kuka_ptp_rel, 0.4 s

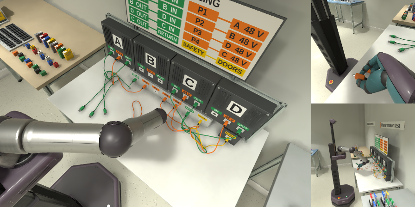R joints 56 86 42 72 146 -88 80, 357 -191 868, -57 -13 -82, -22 97 0, 4, tips 16 33 124, 16 58 125, 7 45 63, -10 43 56, -22 42 51. Torso joints 825. Base. Camera 148 -498 1760, 47 32 -83, 60 -80 3

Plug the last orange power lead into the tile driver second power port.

GRIP(0.0)
SET_base({forward -3.4, left -112.1, turn_left 0.10})
